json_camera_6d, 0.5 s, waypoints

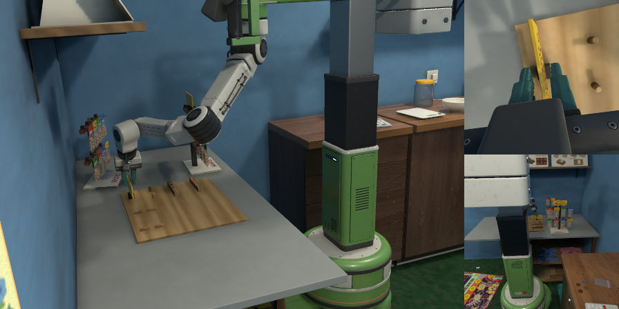R -395 103 1741, -7 81 58, 94 -14 31, 24. Base. Camera 1459, -6 -96 -29
{"arm": {"position": [-0.395, 0.103, 1.741], "rotation": [-0.335, -0.565, 0.754, 0.940, -0.142, 0.312], "gripper": 0.024}, "base": [0.000, 0.000, 0.000]}

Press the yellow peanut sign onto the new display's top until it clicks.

{"arm": {"position": [-0.398, 0.127, 1.757], "rotation": [-0.335, -0.565, 0.753, 0.939, -0.140, 0.313], "gripper": 0.024}, "base": [0.000, 0.000, 0.000]}
